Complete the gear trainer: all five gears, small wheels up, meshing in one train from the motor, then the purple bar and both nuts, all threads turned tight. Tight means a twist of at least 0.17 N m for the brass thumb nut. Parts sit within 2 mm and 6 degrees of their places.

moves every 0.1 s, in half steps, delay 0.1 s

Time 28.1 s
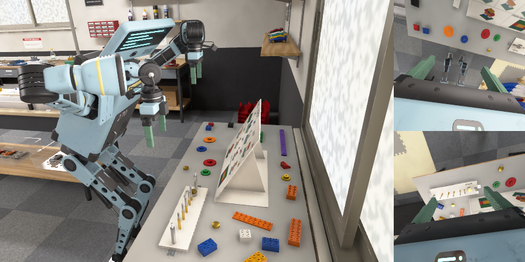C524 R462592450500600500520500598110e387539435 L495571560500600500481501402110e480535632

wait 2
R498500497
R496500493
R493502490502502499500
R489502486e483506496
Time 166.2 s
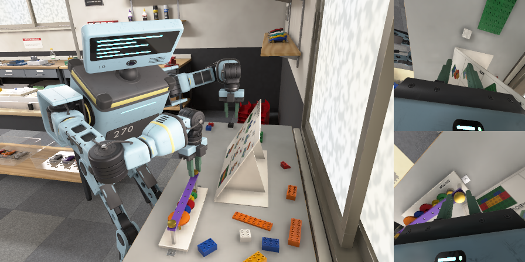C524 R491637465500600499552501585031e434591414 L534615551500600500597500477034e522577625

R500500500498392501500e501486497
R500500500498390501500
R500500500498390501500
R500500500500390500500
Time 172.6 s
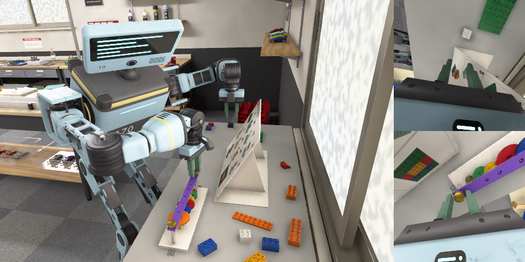C524 R491637465500600499452500412031e434584413 L534615551500600500597500477034e522577625

hold
hold
R500500500500532500482e500496500
R500502500500564500500
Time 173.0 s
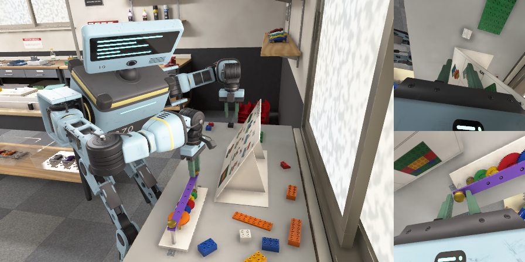C524 R491637465501600499458500409031e434584413 L534615551500600500597500477034e522577625

R500502500502588499500
R500502500502602499500
R500502500500608500500e500502500
R500502500500608500500
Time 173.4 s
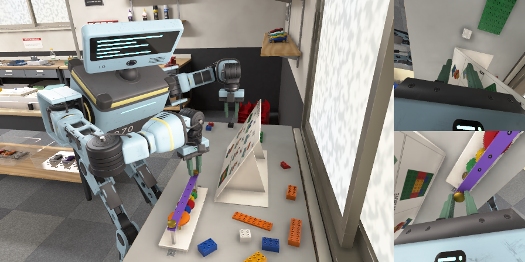C524 R491637465501600499413500451024e433585413 L534615551500600500597500477034e522577625

R500502500502610499500
R499502498502610499500
R497502499502608499500e500504500
R497502499502608499500
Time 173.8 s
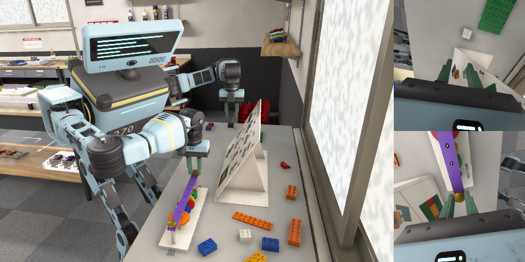C524 R491637465501600499405501531024e434587413 L534615551500600500597500477034e522577625

R497502499500610500500
R497502499500610500500
R497502499500608500500
R497502499502608499500e497508499
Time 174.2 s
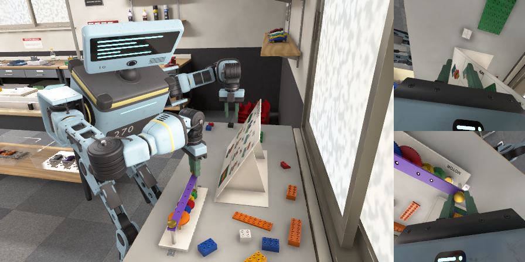C524 R491637465501600499468501595024e434589414 L534615551500600500597500477034e522577625

R497502499502610499500
R496502500503610501500
R497502502503608501500e502510503
R497502502503608501500
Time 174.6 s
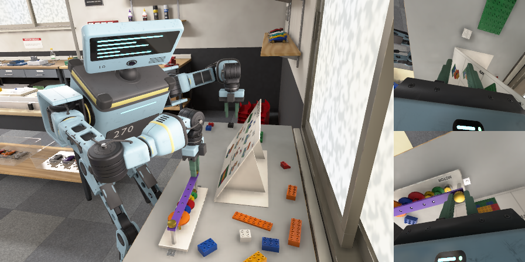C524 R491637465501600499539500592024e433591414 L534615551500600500597500477034e522577625

R497502502503610501500
R497502502503610501500
R497502502502608499500e499512503
R498502501502606499500
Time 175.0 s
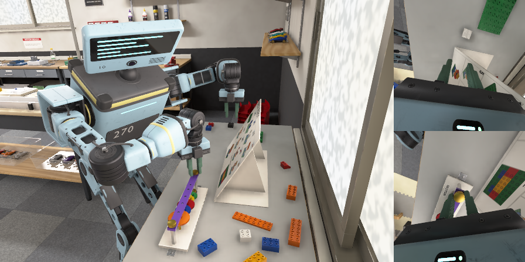C524 R491637465500600499594500533024e433593415 L534615551500600500597500477034e522577625

R498502501502594499500
R498502501502570499510
R498502501500512500507
R498500501500454500500e501488497
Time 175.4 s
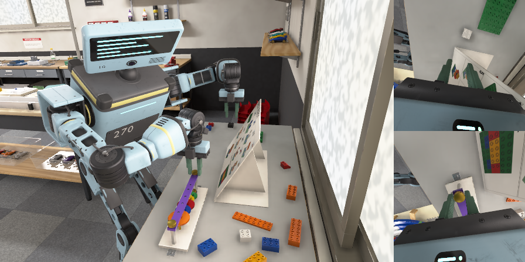C524 R491637465501600499594499466033e433596415 L534615551500600500597500477034e522577625

R500500500500416500500
R502500499500398500500
R500500500498392501500
R500498500498392501500e500484496
